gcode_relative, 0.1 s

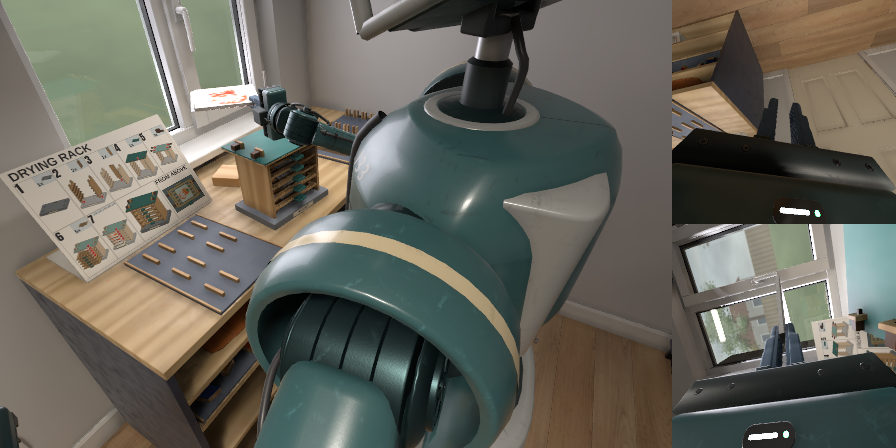R 576 -368 352, 89 -46 0, 0 1 -100, 7. L 404 400 229, 42 0 -91, 45 87 21, 18. Base. Camera 4 364 654, 35 -72 -60, -90 -43 -2

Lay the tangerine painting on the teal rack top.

T1 G91 G1 X0.0 Y0.0 Z0.0 A0.0 B0.0 C0.0 S0.0
M100 (base) -2.5 14.5 -0.7
